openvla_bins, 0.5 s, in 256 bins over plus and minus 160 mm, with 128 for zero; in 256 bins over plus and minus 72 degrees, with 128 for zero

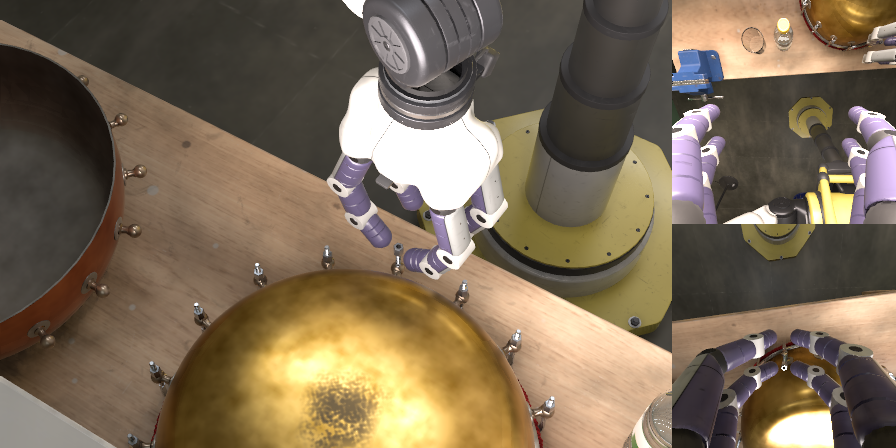R 84 1 1121, 2 49 87, 79 53 -32, 20, tips 30 -23 235, 29 23 235, -29 23 235, -29 -23 234. L 437 -89 839, 3 49 87, -81 -50 31, 202, tips 29 117 235, 29 -117 235, -29 -117 235, -29 117 235. Camera 1101, -3 -49 -87

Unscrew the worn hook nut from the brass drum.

130 130 127 128 136 142 0 128 137 128 128 120 128 128 120 128 128 134 128 128 128 128 128 128 128 255 128 128 128 128 128 128 128 128 128 128 128 128
